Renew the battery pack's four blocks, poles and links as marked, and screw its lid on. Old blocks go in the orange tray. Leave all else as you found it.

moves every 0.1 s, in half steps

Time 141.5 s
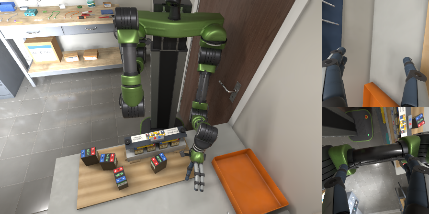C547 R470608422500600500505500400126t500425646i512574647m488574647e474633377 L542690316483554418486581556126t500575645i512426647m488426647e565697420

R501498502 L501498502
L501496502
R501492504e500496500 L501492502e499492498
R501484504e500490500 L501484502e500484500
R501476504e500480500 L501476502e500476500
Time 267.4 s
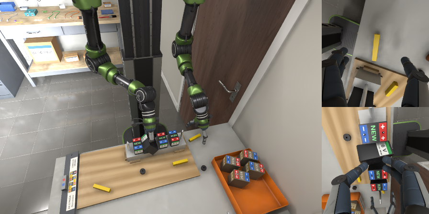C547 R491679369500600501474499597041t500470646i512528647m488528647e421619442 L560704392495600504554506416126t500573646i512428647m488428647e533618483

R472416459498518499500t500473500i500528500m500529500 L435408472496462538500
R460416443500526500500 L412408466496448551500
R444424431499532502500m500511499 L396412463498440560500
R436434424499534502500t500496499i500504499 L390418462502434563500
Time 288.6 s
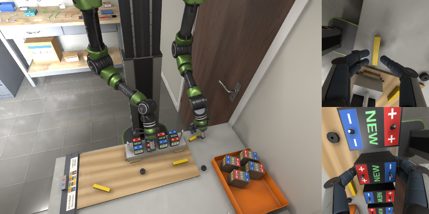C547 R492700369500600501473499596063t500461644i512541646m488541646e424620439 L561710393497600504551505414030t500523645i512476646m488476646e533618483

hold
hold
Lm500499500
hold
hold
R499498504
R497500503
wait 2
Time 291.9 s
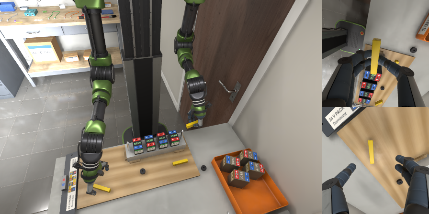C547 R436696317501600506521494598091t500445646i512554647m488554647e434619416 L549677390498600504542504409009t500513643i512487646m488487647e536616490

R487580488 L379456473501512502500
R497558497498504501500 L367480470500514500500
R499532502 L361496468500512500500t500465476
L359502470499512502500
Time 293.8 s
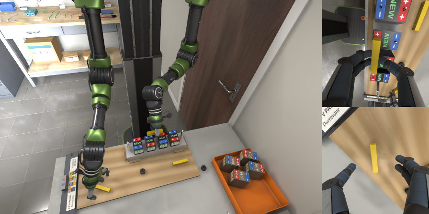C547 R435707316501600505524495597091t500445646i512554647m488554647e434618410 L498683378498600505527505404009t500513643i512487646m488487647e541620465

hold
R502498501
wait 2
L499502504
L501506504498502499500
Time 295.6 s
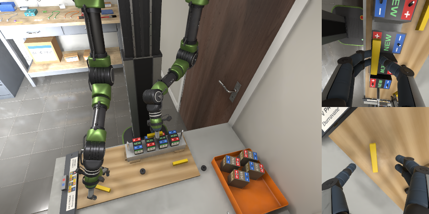C547 R436706316501600505524495597091t500445646i512554647m488554647e434618410 L498690378499600504526504404009t500513643i512487645m488487646e540620464

L504528501
L503526503
L503518503
L503508505
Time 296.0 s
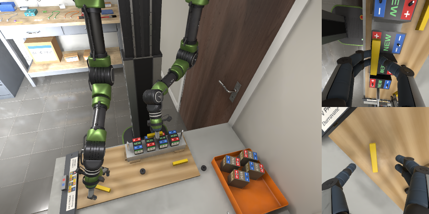C547 R436707316501600505524495597091t500445646i512554647m488554647e434618410 L498690378498600504526504404008t500512643i512486645m488487646e540620464

L503500503
L501496502
L501492502
L501490502
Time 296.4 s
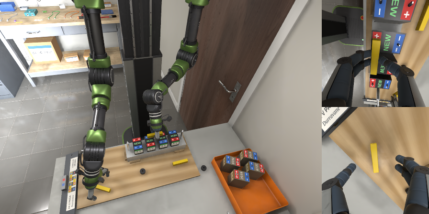C547 R435707315501600505524495597091t500445646i512554647m488554647e434618410 L498689378499600505526505404009t500512643i512486646m488487646e541621464

hold
hold
L501490502t500472483i500525488m500526487
Lt500490496i500509497m500510497
L501488502t500501500i500499500m500499500
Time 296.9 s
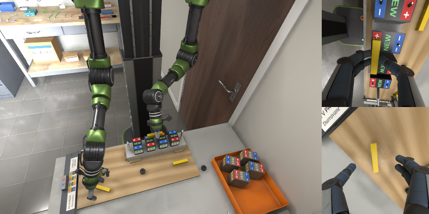C547 R435707315501600505524495597091t500445646i512554647m488554647e434618410 L498689378499600505526505404011t500514644i512486646m488486647e541620465

L501488502t500502500i500498500m500498500
L501488502t500502499i500497499m500497499
L501490502t500503499i500497499m500497499
L504480499t500512501i500490500m500488500
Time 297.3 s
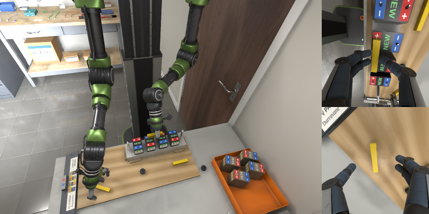C547 R436707316501600505524495597091t500445646i512554647m488554647e434618410 L499687378499600504526504404017t500517643i512482645m488483646e541620465

L512468495t500513502i500490501
L533466478t500509502
L557476460t500504501m500497500
L583488440
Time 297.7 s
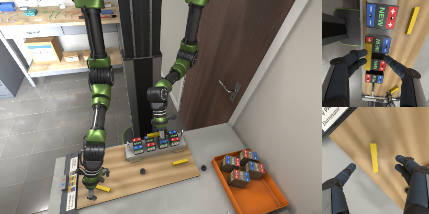C547 R436707315501600505524495597091t500445646i512554647m488554647e434618410 L505682373499600504526505404038t500528645i512474646m488473647e541620465

L599500427i500499500
L608516422
L608532422
L596558429
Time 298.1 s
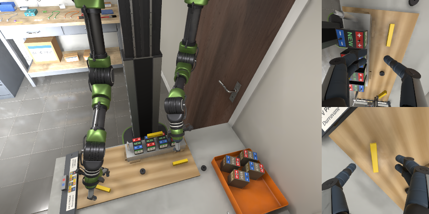C547 R436707315501600505524495597091t500445646i512554647m488554647e434618410 L524686358498600505526505404038t500528645i512473646m488473647e538620459

L580578441
L556590461
L533588478
L514574494
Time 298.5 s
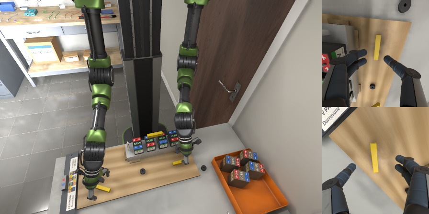C547 R436707315501600505524495597091t500445646i512554647m488554647e434618410 L534701351498600505526505404038t500528645i512473646m488473647e538620449

L504554499
L501530502
L499512502
hold
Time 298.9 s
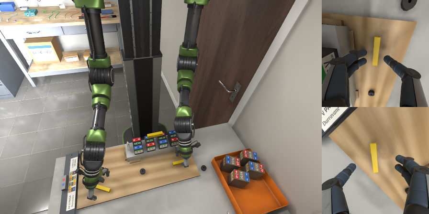C547 R436707315501600505524495597091t500445646i512554647m488554647e434618410 L534707351499600504526505404038t500528645i512473646m488473647e538619446

hold
hold
R499506502t500508500i500492500m500492500 L501506502t500495500i500505500m500505500
R499514502t500512500i500488500m500488500 L501514502
R499522502500502500500t500512500i500488500m500488500 L501524502502498501500t500495500m500505500
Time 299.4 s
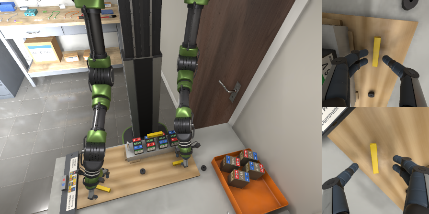C547 R436708316501600505524495597075t500454646i512546647m488546647e434618410 L534709351499600504526505404031t500524645i512477646m488476647e537619446

R499528502t500512500i500488500m500488500 L499528502t500495500i500505500m500505500
R499528502t500512500i500488500m500488500 L500528500t500495500i500505500m500505500
R499524504t500512500i500488500m500488500 L499524502t500495500m500505500
R499518502t500512500i500488500m500488500 L501518502t500495500i500505500m500505500
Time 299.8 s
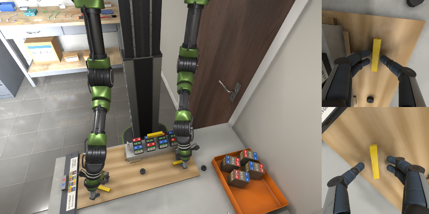C547 R435714316501600505525495597048t500467646i512532647m488532647e434617407 L534714351499600505527506404020t500519645i512481646m488482647e537618443

R499512502t500512500i500488500m500488500 L501512502t500495500i500505500m500505500
Rt500512500i500488500m500488500 L499506502t500495500i500505500m500505500
R501502502t500513500i500488500m500488500 L499504502t500495500i500505500m500505500
Rt500512500i500488500m500488500 Lt500493497i500505498m500506498
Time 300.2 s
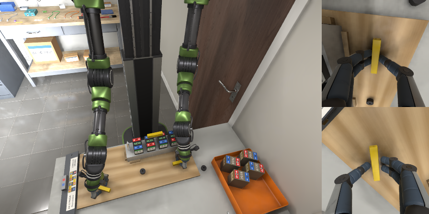C547 R435715315501600505525495597020t500482646i512519647m488519647e434617406 L534715351499600505527505404013t500515646i512485647m488485647e537618442

R501498502t500505498i500496499m500496499 L501500502t500478488i500517492m500518492
R499496502t500517492i500486495m500486495 L501498502t500465476i500528484m500529484
R499492502t500529482i500477488m500477488 L501494502t500462472i500532482m500532481
R501476502t500535476i500471484m500471484 L499476502t500464474m500533481
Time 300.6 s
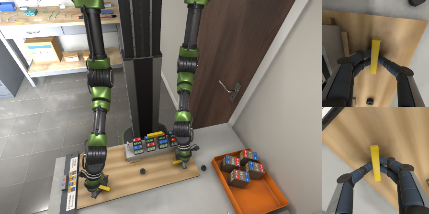C547 R435714315501600505525495597010t500488643i512515646m488515646e434617406 L535714351499600505527506404009t500511643i512486646m488486646e537618442

R503456505500498500500t500534476i500469483m500469483 L499452504t500465476i500533482
R506430508500492500500t500534477 L496422505
R512410516500488500500i500468482m500468482 L495400511
R529394529500482500500t500533478 L486380519
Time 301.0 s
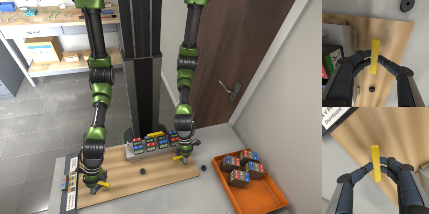C547 R437702317501600505520495598009t500489643i512515646m488515646e434618413 L534700352499600505527505404009t500511643i512486646m488486647e538619448

R546388544500478500500 L476370533
R566396562500474500500 L458382555
R581412576500474500500 L443406573
R594436588500472500500 L436446582
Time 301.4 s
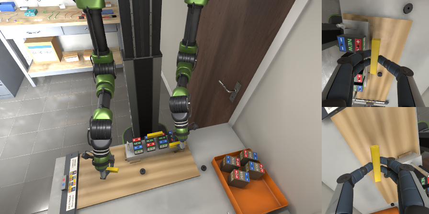C547 R449684328500600504504496600009t500489643i512515646m488515646e434620426 L526680362499600505527505404009t500511643i512486646m488486647e538620459

R601454594502470501500 L439482579
R604470599502470499500 L455514558
R606482599502472499500 L474528534
R606494599501474498500 L488524513
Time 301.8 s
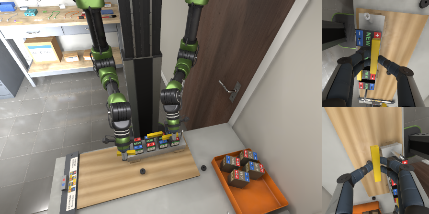C547 R467678346499600505486495599009t500489643i512515646m488515646e430620438 L518682371499600505527505404009t500511643i512486646m488486647e541620467

R603502594501476498500
R591508585501480498500 L499504502t500466477i500533481m500534480
R576514571501486498500
R551522549502492499500
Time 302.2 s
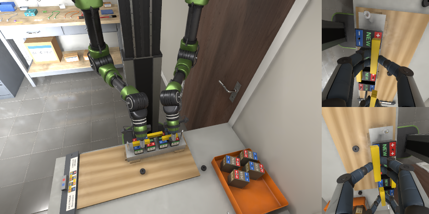C547 R483680360498600504475496597009t500489643i512515646m488515646e425620442 L518683371499600505527505404009t500512643i512486646m488486646e541620467

R529526529
R511520513500498500500t500532479 L499498502
R505510505
hold
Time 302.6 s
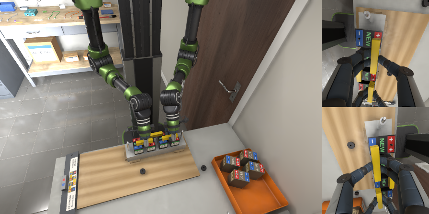C547 R485683362498600504474495596009t500489643i512515646m488515646e425620441 L518683371498600505527505404009t500512643i512486646m488486646e541620467

R499500502501500498500
hold
hold
hold
R498504499499498502500 L500504500
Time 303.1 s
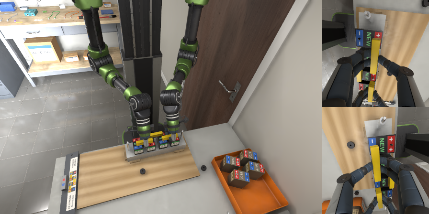C547 R485683362499600505474495596009t500489643i512515646m488515646e424620441 L518683371498600505527505404009t500512643i512486646m488486646e541620467

R498510499 L498510499498500499500t500467478i500534480m500534479
R498514499 L498514501
R498514501t500532480i500467481m500467481 L498514501
R499514502 L499514502
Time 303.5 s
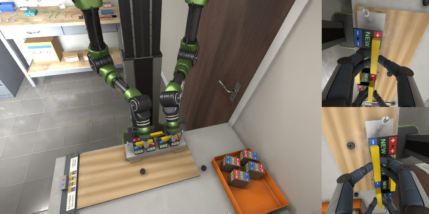C547 R485685362498600505473495596009t500489643i512514646m488515646e425620441 L518686371499600505527505404009t500512643i512486646m488486646e541620467

R499514502 L499514502
R499514502 L499514502
R499514502 L499514502
R499516502 L499516502
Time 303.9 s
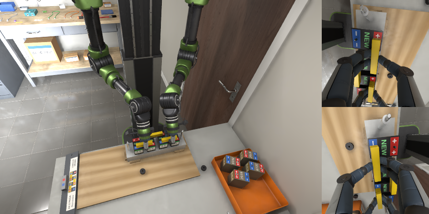C547 R485688362498600505473495596009t500488643i512514646m488514646e425620441 L518688371499600505527505404009t500512643i512486646m488486646e541620467

R499516502 L499516502
R499518502 L501518502
R499520504 L501522504i500532482m500533481
R498524501 L501526502
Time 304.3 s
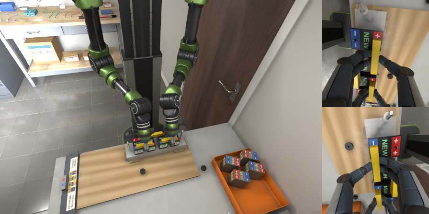C547 R485690362498600504473496596009t500488643i512514645m488514645e426620440 L518689371499600504527504404009t500513643i512487645m488487645e540620466

R498526501t500535475i500470484m500470484 L501530502t500463474i500530483m500531483
R498526501
hold
R497518503 L499520502
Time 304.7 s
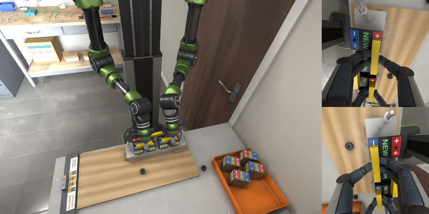C547 R485690362499600504473496596009t500488643i512514645m488514645e426620440 L518690371499600503527504404008t500512643i512486645m488486645e540620466

R497508503 L499510504
R497502503 L499504504
R498496501 L499498504
R499492504 L499494504
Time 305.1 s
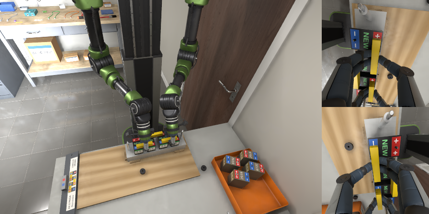C547 R485690362498600505473495596009t500488643i512514645m488514645e425620440 L518689371498600505527505404009t500512643i512486645m488486645e540621466

R497490503 L499492504
hold
hold
hold
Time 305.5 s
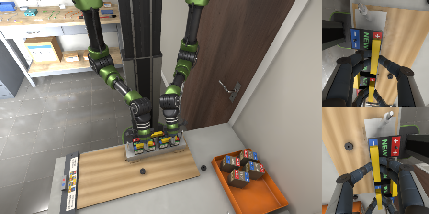C547 R485689362498600505473494596009t500488643i512514645m488514645e425620441 L518689371498600505527505404009t500512643i512486645m488486646e541621467

R499490502t500519490i500484493m500484493 Lt500480490i500517493m500517493
Rt500500499i500499500m500499500 L499492502t500501500i500501500m500501500
R499490502t500499500i500501500m500501500 L499492502t500501500i500499500m500499500
R498488501t500498500i500503500m500503500 L499492502t500502500i500497500m500497500
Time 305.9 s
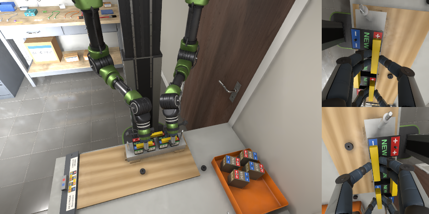C547 R485689362498600505473495596013t500485643i512515646m488515646e425620441 L518689371499600505527505404013t500515644i512485646m488485646e541620467

Rt500498500i500503500m500503500 L499492502t500502499i500497499m500497499
R499492502t500492500i500509500m500509500 L501492502t500508500i500492500m500491500
R498478501t500483501i500514500m500514500 L503478503500498500500t500512501i500491501m500491501
R492460498502504501500t500485502i500513501m500512501 L509462505500496500500t500510502m500492501
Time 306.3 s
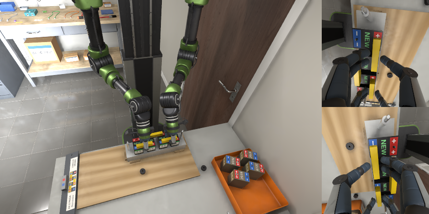C547 R485686362498600505473495596028t500477644i512523646m488523646e425620441 L518686371499600504527505404026t500522644i512478646m488478646e541620467

R464448486502514501500m500508501 L536450512498488499500
R431444473502524501500t500497501m500504501 L568448523499476498500
R395456459504538501500m500502500 L603456532499464498500i500499500
R371470450504548501500 L624466538497454497500i500499500
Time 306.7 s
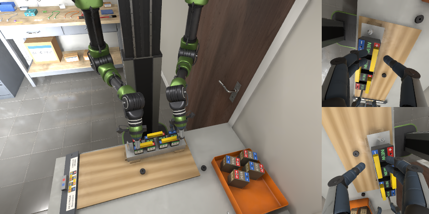C547 R474677357499600506486494599046t500468645i512531647m488531647e425619443 L529678374499600503540504408036t500527645i512475646m488474647e541620473

R358484444506556502500 L636478541497450497500
R352492443506560502500 L636486541497448497500
R352500441506562500500 L624492538497454495500
R350506440506564500500 L608496531497464495500
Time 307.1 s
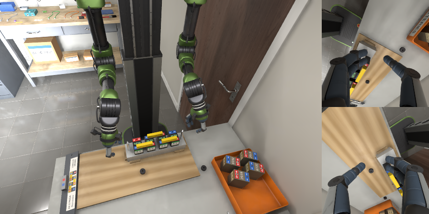C547 R449675347503599510522489597046t500468645i512531647m488531647e430620442 L553674381499600501566501425036t500527645i512474646m488474647e538619480

R350510440504568499500 L582498525499476496500
R350514440504568501500 L559500518499484498500
R352520441504568499500 L534500511
R352528443504566499500
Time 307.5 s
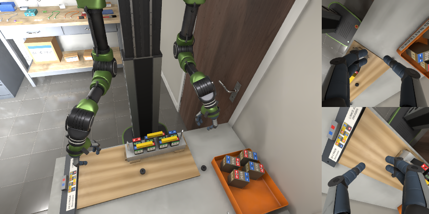C547 R422678336509599511559485579046t500468645i512531647m488531647e432620429 L565674385500600500574500433036t500527645i512474646m488474647e535618481

R356540444505566497500 L503500503501500498500
R360552445505564497500 L499500502
R371570450502560499500
R387586457502554499500
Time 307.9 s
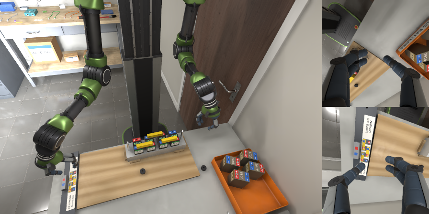C547 R397687325517598510585481550046t500468645i512531647m488531647e427618411 L565674385500600500574500433036t500527645i512474646m488474647e535618481

R417596469501544498500
R447596481500534500500
R475580493500522500500
R492556500499512502500
